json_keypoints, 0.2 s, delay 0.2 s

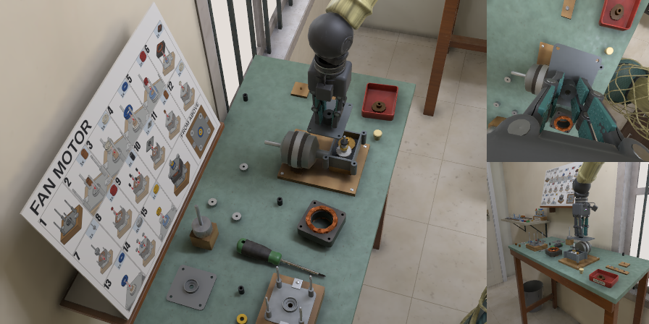R 689 -121 168, 0 0 -100, -100 0 0, 24. Camera 446 786 1278, 27 -53 -80, -93 -34 -9
{"arm": {"points": [688.2, -120.2, 288.2, 710.6, -120.6, 168.3, 666.6, -120.4, 168.2]}}

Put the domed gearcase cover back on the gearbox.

{"arm": {"points": [649.5, -107.2, 269.5, 665.2, -106.7, 149.4, 633.1, -106.9, 149.5]}}
